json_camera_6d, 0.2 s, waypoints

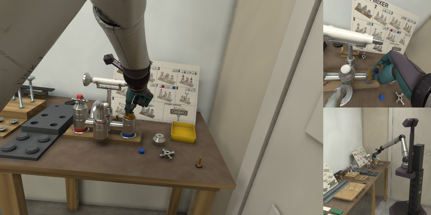R -114 6 715, -37 80 47, 38 -33 86, 7, tips 17 31 124, 16 60 125, 7 45 63, -10 43 56, -22 42 51. Base. Camera 407, 12 -92 -36
{"arm": {"position": [-0.114, 0.006, 0.715], "rotation": [-0.845, -0.503, 0.184, 0.383, -0.328, 0.863], "gripper": 0.007, "thumb": [0.017, 0.031, 0.124], "index": [0.016, 0.060, 0.125], "middle": [0.007, 0.045, 0.063], "ring": [-0.010, 0.043, 0.056], "little": [-0.022, 0.042, 0.051]}, "base": [0.000, 0.000, 0.000]}

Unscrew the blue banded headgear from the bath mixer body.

{"arm": {"position": [-0.112, 0.006, 0.716], "rotation": [-0.907, -0.377, -0.188, -0.021, -0.404, 0.914], "gripper": 0.000, "thumb": [0.016, 0.045, 0.120], "index": [0.018, 0.048, 0.121], "middle": [0.007, 0.045, 0.063], "ring": [-0.010, 0.043, 0.055], "little": [-0.022, 0.042, 0.051]}, "base": [0.000, 0.000, 0.000]}
